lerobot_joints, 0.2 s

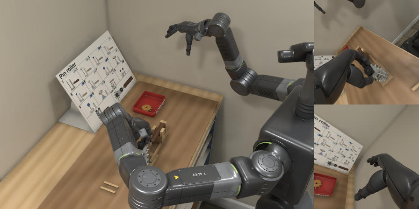R joints 67 13 -17 100 14 -102 19, 597 -181 331, 38 -1 -92, 92 0 38, 96, tips 15 -12 123, 21 106 124, 4 106 125, -13 107 122, -28 104 102. L joints 103 57 -101 92 128 -69 -61, 456 232 155, 0 1 -100, -2 100 1, 34, tips 15 -22 125, 24 -71 126, 7 -71 125, -10 -41 61, -21 -40 57. Torso joints 319. Base. Camera -148 914 1100, 47 -61 -64, -78 -62 1
{"right_j1.pos": 66.9, "right_j2.pos": 13.1, "right_j3.pos": -17.1, "right_j4.pos": 100.2, "right_j5.pos": 14.4, "right_j6.pos": -101.8, "right_j7.pos": 18.9, "right_grip.pos": 100, "right_thumb_x.pos": 15.0, "right_thumb_y.pos": -12.1, "right_thumb_z.pos": 123.1, "right_index_x.pos": 21.1, "right_index_y.pos": 105.7, "right_index_z.pos": 124.2, "right_middle_x.pos": 4.0, "right_middle_y.pos": 106.3, "right_middle_z.pos": 125.3, "right_ring_x.pos": -12.5, "right_ring_y.pos": 106.7, "right_ring_z.pos": 121.6, "right_little_x.pos": -28.1, "right_little_y.pos": 104.4, "right_little_z.pos": 102.2, "left_j1.pos": 103.2, "left_j2.pos": 57.2, "left_j3.pos": -101.0, "left_j4.pos": 92.2, "left_j5.pos": 127.8, "left_j6.pos": -68.9, "left_j7.pos": -61.2, "left_grip.pos": 35, "left_thumb_x.pos": 14.6, "left_thumb_y.pos": -22.4, "left_thumb_z.pos": 124.7, "left_index_x.pos": 24.1, "left_index_y.pos": -71.4, "left_index_z.pos": 126.0, "left_middle_x.pos": 6.6, "left_middle_y.pos": -70.9, "left_middle_z.pos": 125.3, "left_ring_x.pos": -9.8, "left_ring_y.pos": -40.6, "left_ring_z.pos": 61.5, "left_little_x.pos": -21.4, "left_little_y.pos": -39.5, "left_little_z.pos": 56.9, "t1.pos": 319.2, "forward.pos": 0.0, "left.pos": 0.0, "turn_left.pos": 0.0}

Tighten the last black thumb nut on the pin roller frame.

{"right_j1.pos": 67.3, "right_j2.pos": 13.0, "right_j3.pos": -17.1, "right_j4.pos": 100.0, "right_j5.pos": 14.4, "right_j6.pos": -101.9, "right_j7.pos": 18.8, "right_grip.pos": 100, "right_thumb_x.pos": 14.9, "right_thumb_y.pos": -12.0, "right_thumb_z.pos": 123.1, "right_index_x.pos": 21.1, "right_index_y.pos": 105.6, "right_index_z.pos": 124.2, "right_middle_x.pos": 3.9, "right_middle_y.pos": 106.3, "right_middle_z.pos": 125.3, "right_ring_x.pos": -12.6, "right_ring_y.pos": 106.7, "right_ring_z.pos": 121.6, "right_little_x.pos": -28.2, "right_little_y.pos": 104.3, "right_little_z.pos": 102.2, "left_j1.pos": 111.2, "left_j2.pos": 63.0, "left_j3.pos": -109.3, "left_j4.pos": 104.3, "left_j5.pos": 115.7, "left_j6.pos": -53.1, "left_j7.pos": -30.0, "left_grip.pos": 35, "left_thumb_x.pos": 15.2, "left_thumb_y.pos": -22.5, "left_thumb_z.pos": 124.7, "left_index_x.pos": 24.1, "left_index_y.pos": -71.6, "left_index_z.pos": 126.0, "left_middle_x.pos": 6.6, "left_middle_y.pos": -71.5, "left_middle_z.pos": 125.2, "left_ring_x.pos": -9.8, "left_ring_y.pos": -39.2, "left_ring_z.pos": 64.2, "left_little_x.pos": -20.7, "left_little_y.pos": -39.6, "left_little_z.pos": 59.1, "t1.pos": 317.0, "forward.pos": -0.1, "left.pos": -0.1, "turn_left.pos": 0.0}
